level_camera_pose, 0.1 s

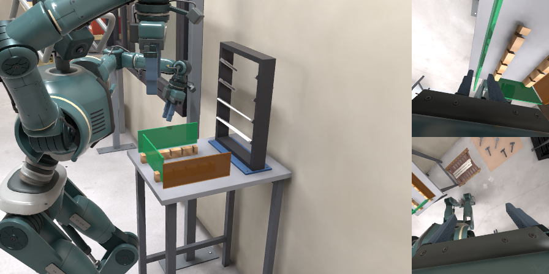R -97 245 845, 0 100 0, 5 0 -100, 110. L -134 623 1619, -27 95 -14, 44 -1 -90, 32. Base. Camera 765, 2 40 92, 100 -4 0
R476561461500600500505500400110 L466656655473595486544499410032 B500500500

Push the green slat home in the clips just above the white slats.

L466658655473595486544499410032
